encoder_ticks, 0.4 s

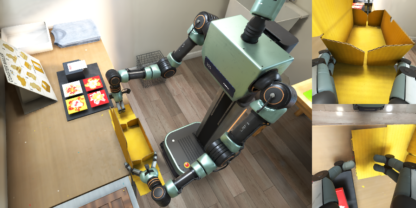R joints 25 8 75 19 -100 -89, 550 -246 17, 0 21 -98, 1 98 21, 39, tips 0 -28 129, 12 27 131, -12 28 130. L joints 30 8 43 72 -87 -17, 559 104 23, 3 -91 -42, -100 -2 -1, 126, tips 0 84 140, 12 -77 144, -12 -75 146. Torso joints 746. Base. Camera 700 421 1028, -30 -49 -82, -90 43 7
2335,2135,2900,2267,907,1030,39,0,-28,129,12,27,131,-12,28,130,2395,2138,2541,2869,1057,1853,126,0,84,140,12,-77,144,-12,-75,146,746,0,0,2048

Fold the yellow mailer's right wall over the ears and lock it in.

2332,2114,2875,2235,935,1032,39,0,-28,129,12,28,131,-12,28,130,2397,2138,2533,2869,1059,1846,126,0,74,145,12,-72,146,-12,-61,151,746,0,0,2048
